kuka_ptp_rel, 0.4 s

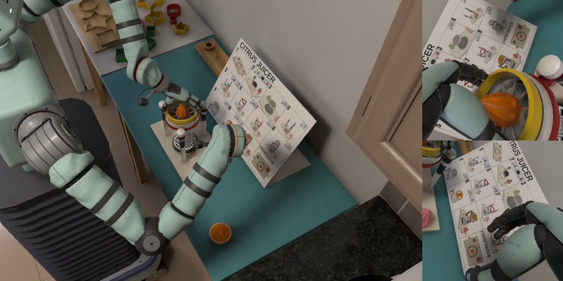R joints 23 48 4 108 102 -108 18, 459 -321 1050, 0 1 -100, 76 65 1, 53, tips 13 6 105, 18 72 106, 4 72 106. L joints 119 17 -119 107 64 -50 124, 414 -78 998, 5 6 -100, -87 50 -2, 81, tips 13 15 101, 18 -95 101, 4 -93 104. Torso joints 333. Base. Camera 93 -875 1999, 28 52 -81, 88 -48 -1

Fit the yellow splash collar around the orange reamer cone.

R: PTP_REL {A1 0.04, A2 -0.04, A3 0.00, A4 -0.16, A5 -0.01, A6 0.00, A7 -0.11}
R: GRIP(53.2)
L: PTP_REL {A1 -1.32, A2 -0.65, A3 -0.21, A4 -0.79, A5 -1.01, A6 -0.36, A7 0.47}
